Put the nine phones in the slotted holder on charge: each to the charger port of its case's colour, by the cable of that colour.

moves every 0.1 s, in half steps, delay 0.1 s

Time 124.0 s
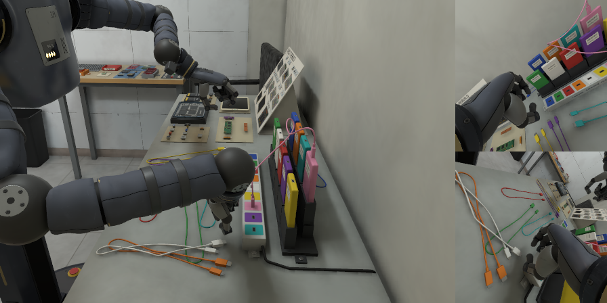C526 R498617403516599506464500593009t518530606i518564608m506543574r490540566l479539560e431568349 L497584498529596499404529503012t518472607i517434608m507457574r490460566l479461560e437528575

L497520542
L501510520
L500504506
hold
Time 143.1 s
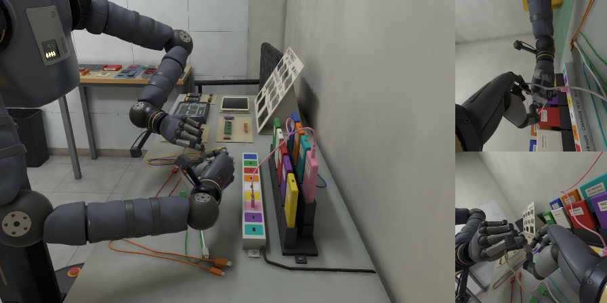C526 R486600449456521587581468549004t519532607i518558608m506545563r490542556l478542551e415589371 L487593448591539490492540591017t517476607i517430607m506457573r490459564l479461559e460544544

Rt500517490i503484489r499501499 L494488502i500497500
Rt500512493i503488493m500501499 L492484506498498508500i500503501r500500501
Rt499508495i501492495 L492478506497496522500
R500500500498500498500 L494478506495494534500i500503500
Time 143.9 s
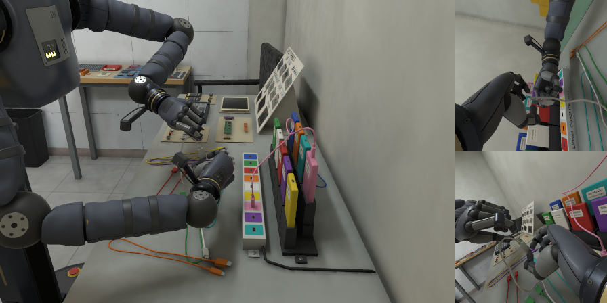C526 R486600449460530587579463549003t518533606i518558608m506546562r490543556l478542551e414589369 L484586450571570492472538588018t517476607i517430608m507457574r490459566l478461560e461533549

R500498498485508474500 L498486508497496530500
R500498498487506476500 L500488506497498520500
R500498500489504480500 L500492504498498512500
R500498500492504486500 L500496502498498508500
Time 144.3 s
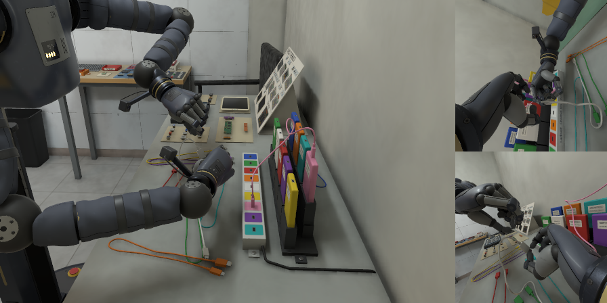C526 R487600449470544585574455550003t518533606i518558608m506546562r490543556l478542551e411589367 L484584451559580492464535587018t517476607i517430608m507457574r490459566l478461560e461528552

R500500498494504492500
R500500498498502496500
hold
hold
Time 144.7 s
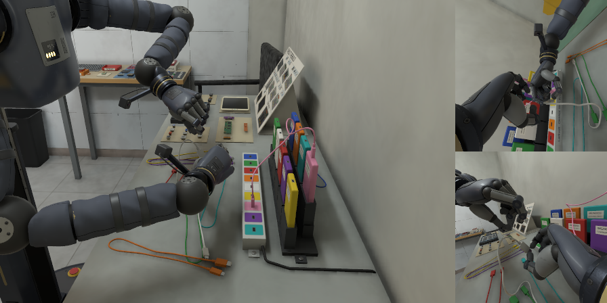C526 R487600449474548584573453550003t518533606i518558608m506546562r490543556l478542551e410589366 L484584451558581492463535586018t517476607i517430608m507457574r490459566l478461560e461527552

Rt500507496i502492495 L502512506490504504500t500498500i500503500
L504524512478508509500t501496500i501505500
L504536510474508509500
R500500502 L500540500476508509500t500497500i500505500
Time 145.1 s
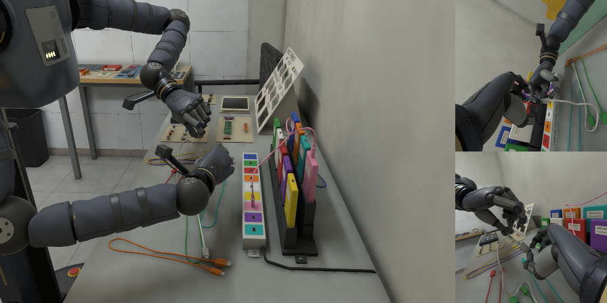C526 R487600449474548584573453549004t518533606i519558608m506546562r490543556l478542551e410589366 L484589452553582480465543583013t518473607i518434608m507457574r490459566l478461560e455532558

L498536492484506507500t500498500i500504500e482534507
L498526488t500498500
Lt500497500
Lt500500499
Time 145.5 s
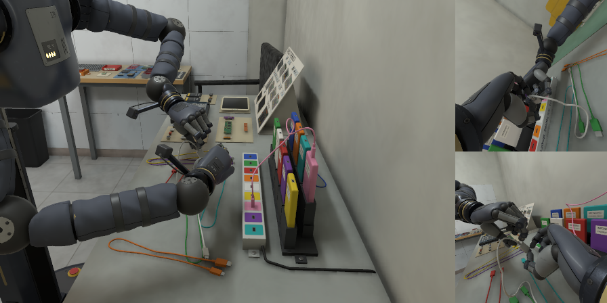C526 R487601449474548584573453549004t518533606i519558608m506546562r490543556l478542551e411589366 L484594450550582473465548581008t518470607i518438608m507457574r490459566l478461560e453538559

Lt500497498i501505498m500500499r500500499l501499499
L500500500t500498500i500501500m499500500r500501500l501500500
Lt501496499i501504499m500500499l500500499
L500502498t500497501i500504501m500500501r500500501l500500501
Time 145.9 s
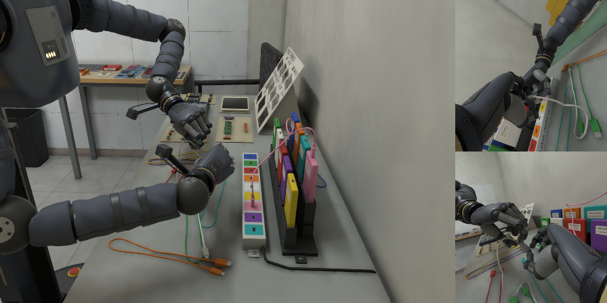C526 R487600449474548584573453549004t518533606i519558608m506546562r490543556l478542551e411589367 L484594450550582473465548581004t518467606i518441607m506457574r490460566l479461560e453538558

Lt500497501l500499500
Lt499497501i500504501l501500500
Lt500497500i501505500
L500502498t500497500
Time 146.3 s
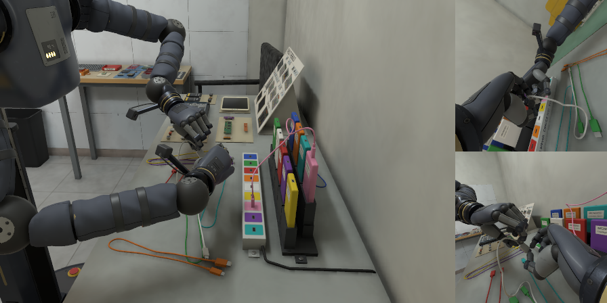C526 R487600449474548584573453549004t518533606i519558608m506546562r490543556l478542551e411589366 L484595450550582473465548581000t517464607i519446608m506457574r490460566l479461560e453538558

Lt501497497i501505497m500500499r500500499
Lt502486491i503514491m500500497r500500497l500500498
Lt503478485i504521484l500500497
Rt500505497i501493496 L498500500t503476483i505522482m500500497r500500497
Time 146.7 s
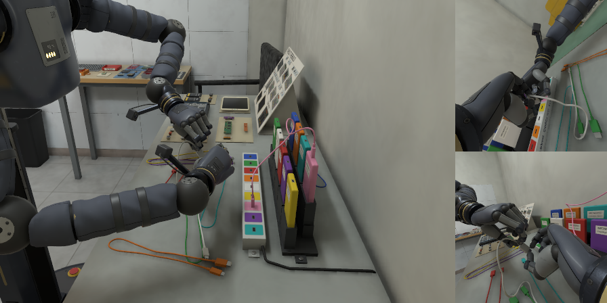C526 R487601449474548584573453550003t517533606i519558608m506546562r490543556l478542551e411589367 L484595450550582473465548581000t518463606i519447608m506457572r490460564l479461558e453538558

R500498500t500502499i500498499 Lm500500497r500500497l501500497
Rt500499500i500501500 Lm500500497r500500497
R502498496t500498500i500503500 Lm500500497r500500497l501499498
R504496490t501496501i500504500 Lt504476482i506523481m500500497r500500497l500500498
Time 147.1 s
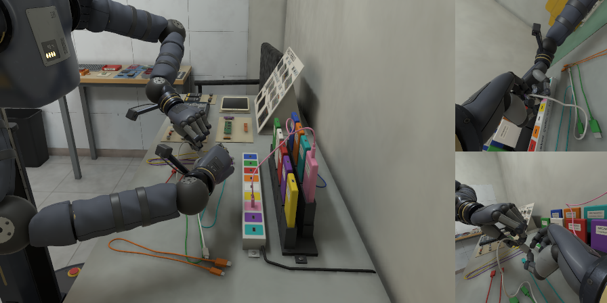C526 R487600449474548584573453549005t517532607i519559608m506546562r490543556l478542551e411589366 L484595450550582473465548581000t518462606i519447608m507457568r491460560l480461555e453538558

R513494474t500494501i499507500m500499502r500499501l500499501
R521488455t499488500i498514500m500498506r500499502 L504500500m500500497r500499498l500500498
R526484443t497483506i497520506m500498507r500500505l501498505 L524500501
R526482439498498498500t497482513i498520513m500499507r500499504l501499503 L548502502500496502500
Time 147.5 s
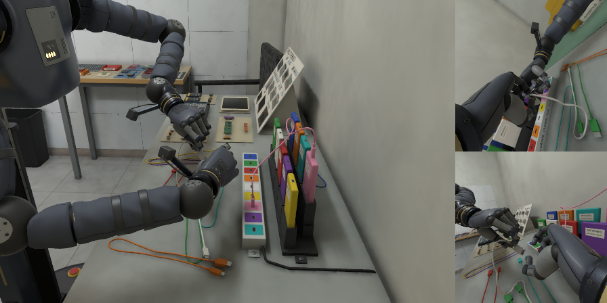C526 R491598440474548584573453550024t516519609i517574610m506544568r490542558l478540553e413587363 L486595450550582473465548581000t518462606i519447608m507456565r491459558l479460552e453538558

R528480437488498494500t498488511i499513511m500500506r500499507l501498504 L564502504498482512500t504475482m500499498r499499499l500499499e521484479
R524478437476496489500i499505505l501499504 L568502502497466524500
R514476434465492485500t499498502r500499504 L566502500497454532500
R502474428457490481500t500499500m500500501r500500502 L562502500499446534500m500499499r500499499l500499499
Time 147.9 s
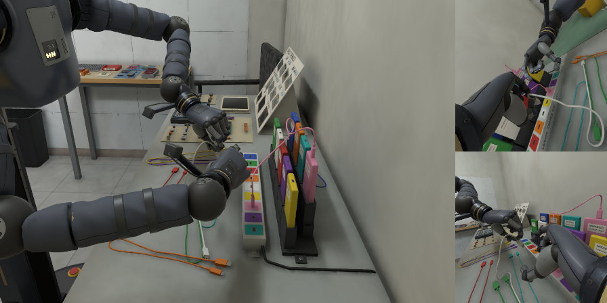C526 R496594426475562574568457559043t514507620i515587621m506543573r490540565l479539558e417580354 L499596450542589482442542570000t518462607i519447609m507456563r490459557l479460552e459535552

R490476430451490478500t501499500l500500501 L558502502499444536500e538482447
R482480435449488478500 L556506502497444538500e534482449
R476482439449488478500 L554512502497446538500e530490445
R470482441451490478500 L552520502497446536500e526500443
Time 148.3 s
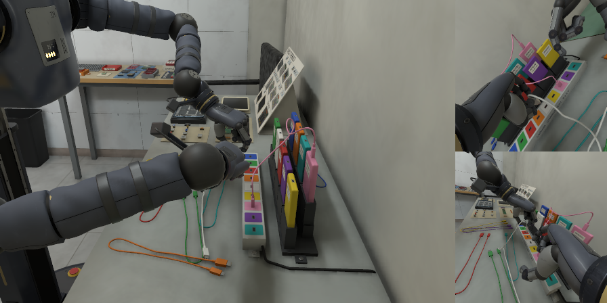C526 R493591411483588545557472577044t515506620i515587621m506543574r490541566l479539559e418569340 L511598451521597493410522539000t518462607i519447609m507455562r490458556l478459551e466532541

R466484441451490478500 L544528503497450532500e520508447
R466486439453490480500 L534536501499458528500
R468486441459490483500 L520540501499468522500
R470488447465492485500 L510538502498480514500
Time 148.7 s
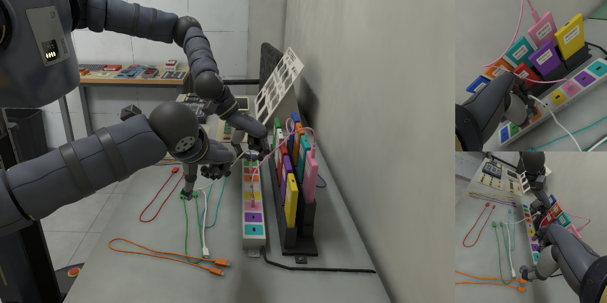C526 R486588397495599512548492587044t515506620i515587621m506543574r490541566l479539559e413558329 L518605452502600495400502508000t518462607i519447609m507455562r490458556l478459551e469535531

R477490459476494491500 L504530502500490506500
R483494471486496494500 L500522500
R491498484 L498514500
L500508500
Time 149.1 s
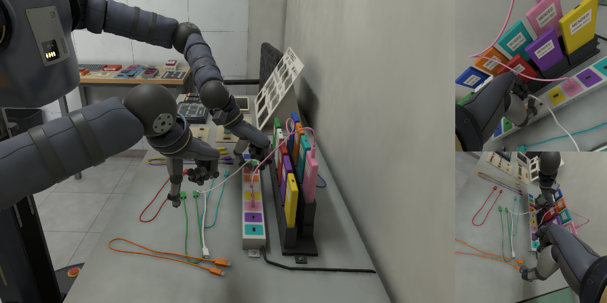C526 R483587390501600500545500589044t515506620i515587621m506543574r490541566l479539559e409553325 L518610452499600495400499504000t518462607i519447609m507455562r490458556l478459551e469538529

hold
hold
R500498500
hold
hold
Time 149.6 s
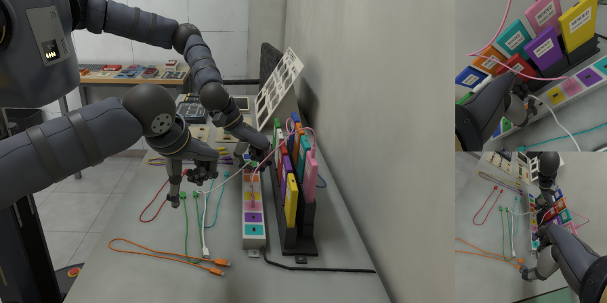C526 R483587390500600500545500589044t515506620i515587621m506543574r490541566l479539559e409553325 L518611452499600495400499504000t518462607i519447609m507455562r490458556l478459551e469538529

R500500500
L500504502496500498500
L498512502488502492500
L498518502486502492500
L498516502
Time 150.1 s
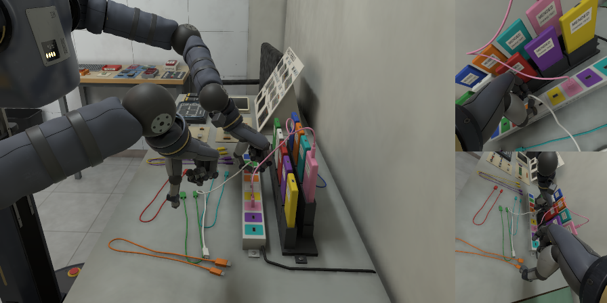C526 R483587389500600500545500589044t515506620i515587621m506543574r490541566l479539559e409553325 L518613452502599490400503505000t518462607i519447609m507455562r490458556l478459551e467541532

L500510502498500498500
L500510500
L500510498
L498512498e502500494
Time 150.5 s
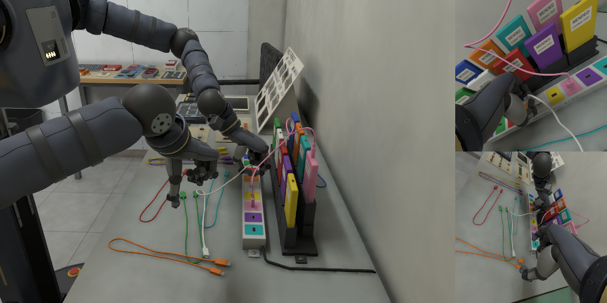C526 R483587389500600500545500589044t515506620i515587621m506543574r490541566l479539559e409553325 L518615452504599488400504505000t517462607i519447609m507455562r490458556l478459551e467542532

L498512500
hold
hold
L498514498
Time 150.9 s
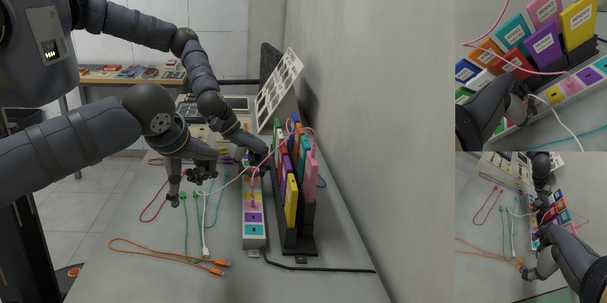C526 R483587390500600500545500589044t515506620i515587621m506543574r490541566l479539559e409553325 L518615452504599488400504505000t518462606i519447608m507455562r490458556l478459551e467542532

L496518500
L496522500
L496524500
L496524498
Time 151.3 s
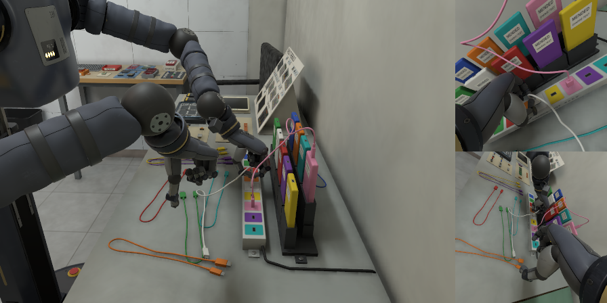C526 R482587390500600500545500589044t515506620i515587621m506543574r490541566l479539559e409553325 L518617452504599488400505505000t518462606i519447608m507455562r490458556l478459551e467543531

L496526500
L496526500
L496526500
hold
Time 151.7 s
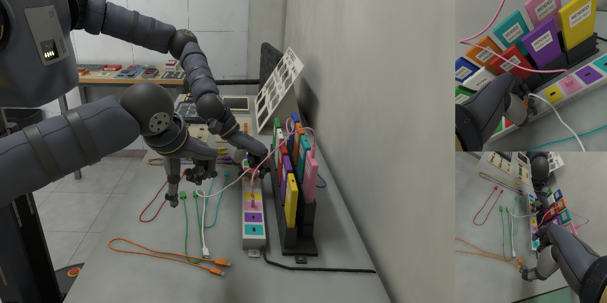C526 R482586390501600500545500589044t515506620i515587621m506543574r490541566l479539559e409553325 L518617452505599488400505505000t518462606i519447608m507455562r490458556l478459551e466543531

hold
R512516502498510500500t500505494i501492487 L496522500t503478485i505521483m500501501l500500501
R518530505496522498500t501512486i501488486 L496520500t501489493i502509492m500501505r500501502l500500503
R520542509494534496500t501511488i501490490 L496518500t500503500i499493499m500501508r500502507l501502507
R520546509492544494500t501509492i501490497 Lt500510502i498488500m499499508r500501505l500502504
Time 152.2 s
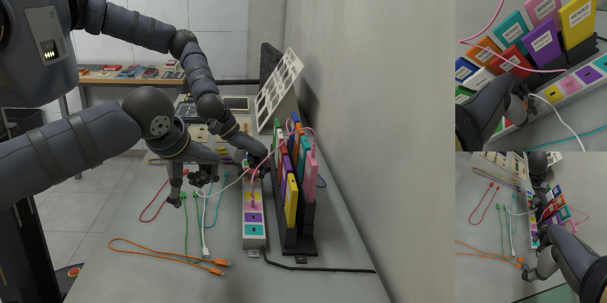C526 R484590390501600498555501584029t516516611i516577608m506543574r490541566l479539559e409556326 L518617452504599488400505505000t518462605i520446607m507456566r490459558l478459553e466543531

R518550507492552492500t501507498i502488500 L498512500t500513504i497487501m500500506l500501502
R514552508492558492500t501511499i501490500 L500504502t500514506m500501504r500500502l500500502
R510552508490558492500i501495500 L500492502t500508502i500498500
R510552508490558492500i500498500 L500472504t500500499r500500502
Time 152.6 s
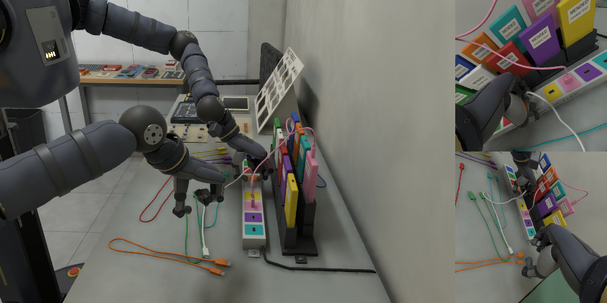C526 R488601391503600491582502557012t517526606i518564608m506543574r490541566l479539559e406565332 L518618452503599488400504505015t518474608i517433607m506456574r490459563l478461557e466543531

R508550506490552492500t500499500i500498499 L494462508t500497498r500500502l501500501
R508548506492542494500t500500498i501492497m500500498r500500498l500501499 L492454512r500500502l501500501e503470522
R508544504494528496500t500501500i500499500m500500501r500499500l500500501 L487446516e503464526
R506538502496516498500t501505498i501495498m500500499r500500499l501500500 L479444523r500500501
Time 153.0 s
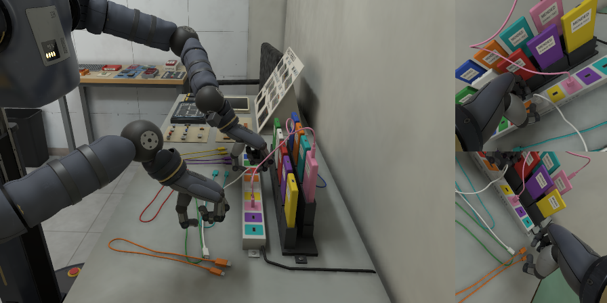C526 R490612393503599484597501525007t517529605i518559606m506543573r490541565l478539559e405575342 L516610454504599488400504505012t518472606i518434607m506457574r490460565l479461559e467538536

R504526502498508498500t500501501i499504501m500500501r500500501l501500501 L469442533502500498500
R502516502t500500501 L461442545504500494500
Ri499504502 L452440558504498490500
L448436568506498486500e466466571
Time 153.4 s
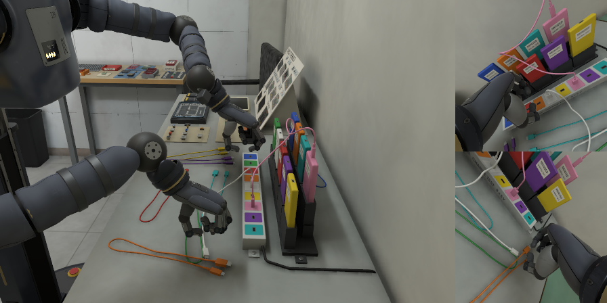C526 R491617393503598483598500520006t517531606i518562607m506543574r490540566l479539560e404577344 L509597462507599490400507505012t517472606i518434607m506457574r490460566l479461559e463532547

L451444582507498484500e457464577
L459458593507498482500e443474582
L467478603507498482500e429484584
L475494607507498484500e419490583
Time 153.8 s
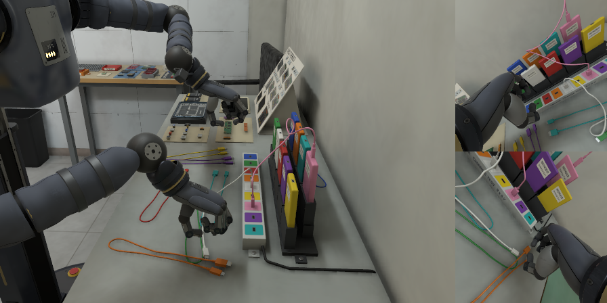C526 R491617393503598483598500520007t517531606i518563608m506543574r490540566l479539560e404577344 L500586480520598494402520504012t517472606i518434607m506457574r490460566l479461559e451526564

R500500500 L483502599506498488500e420488571
L487506582504498492500
L492504560504498494500
L495506540502498496500
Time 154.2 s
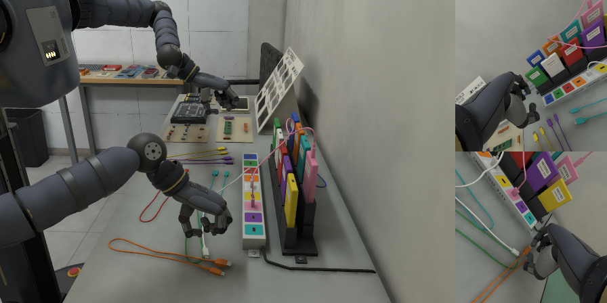C526 R491617393503598482598500520007t517531606i518563608m506543574r490540566l479539560e404577344 L497587500528596498404528503012t517472606i518434607m506457574r490460566l479461559e436524577

L499504520
hold
hold
hold
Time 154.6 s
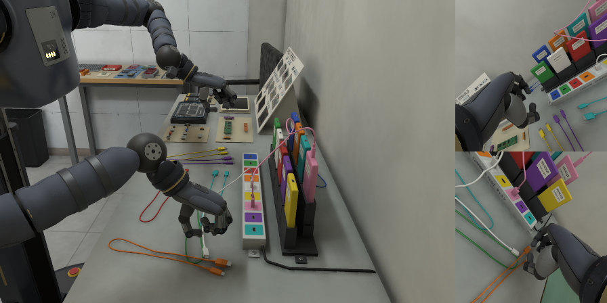C526 R491617393503598482598500520007t517531606i518563608m506543574r490540566l479539560e404577344 L497587504530595499405530503012t517472606i518434607m506457574r490460566l479461559e433524578

R498514500
R498532500
R496548502502502500500
R498552502
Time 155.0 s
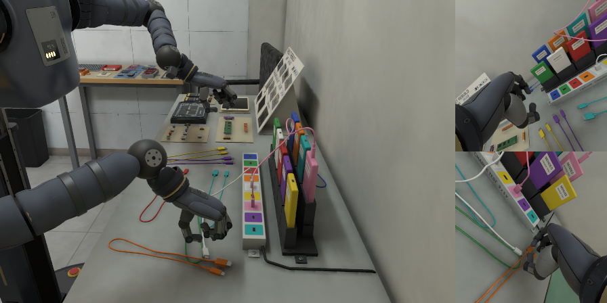C526 R491623393503598483598500520007t517531606i518563608m506543574r490540566l479539560e403579345 L497587503530595499405530503012t517472606i518434607m506457574r490460566l479461559e433524578

R498546500
R500534498
R504518500
R508506502
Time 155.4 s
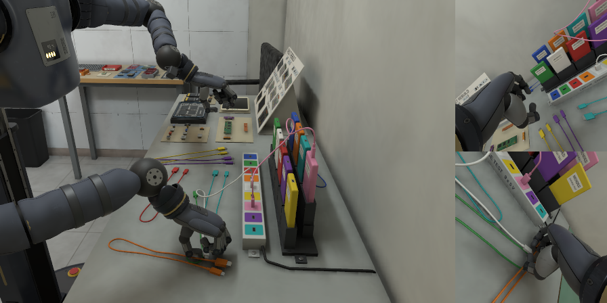C526 R491630393503599483598500519007t517531606i518563608m506543574r490540566l479539560e401580347 L497587503530595499405530503012t517472606i518434607m506457574r490460566l479461559e433524578

R512502504
R512502504
R508506502
R504508500
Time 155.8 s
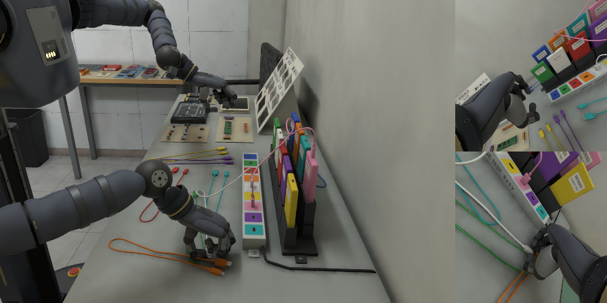C526 R493631393503599483598500519007t517531606i518563608m506543574r490540566l479539560e403581348 L497587503530595499405530503012t517472606i518434607m506457574r490460566l479461559e434524578

R502508500
hold
L502500500
hold
Ri500496500 Lt500501500i500499500
Ri500495500
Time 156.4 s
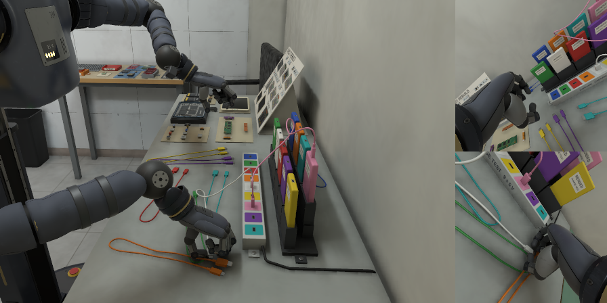C526 R493631393504599483598500520007t517531606i518563608m506543574r490540566l479539560e403581348 L497587503530595499405530503012t517472606i518434607m506457574r490460566l479461559e433524578

Ri501495500
Ri501495500
Ri500495500
Ri500495500
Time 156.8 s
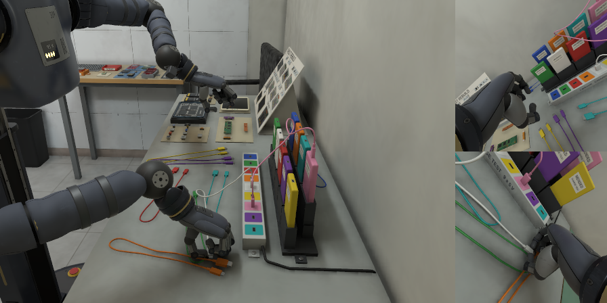C526 R493631394504599483598500520004t517531606i519557608m506543574r490540566l479539560e403581348 L497587503530595499405530503013t517473606i518433607m506457574r490460566l479461559e433524578

Rt501504499i501497498
Rt501512496i502491494m500500497r500500497l500500498
Rt502518491i503485489
Rt503519490i504483488m500500497r500500497l501500497
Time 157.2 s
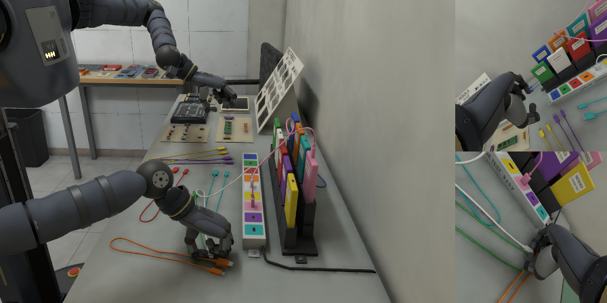C526 R493631394504599483598500520002t517533606i519556608m507543572r490540564l479539559e403581348 L497587504530595499405530503013t517473606i518433607m506457574r490460566l479461559e433524578

R500506498m500500497r500500497l501501497 L502500498
R500500498i504482488m500500497 L500498486502504498500
R500492500i504482488m500500497r500500497l500500498 L497496470504510498500
R500480500t502519489m500500497r500500497l500500498 L498494452508516496500
